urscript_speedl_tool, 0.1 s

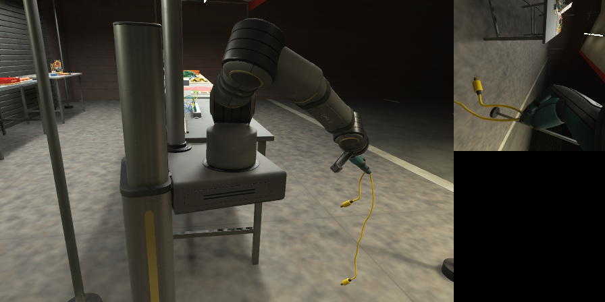R 391 289 752, 71 71 4, -6 0 100, 0, tips 13 35 104, 15 44 106, 5 38 52. Base. Camera 1203, 1 31 95, 100 -2 0

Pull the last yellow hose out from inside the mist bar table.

speedl(in_tool([0.005, -0.006, -0.016, 0.00, 0.00, 0.00]), a=5)
rq_move(255)
set_thumb([0.000, 0.000, 0.000])
set_index([0.000, 0.000, 0.000])
set_middle([0.000, 0.000, 0.000])
set_base([0.047, 0.000, 0.02])
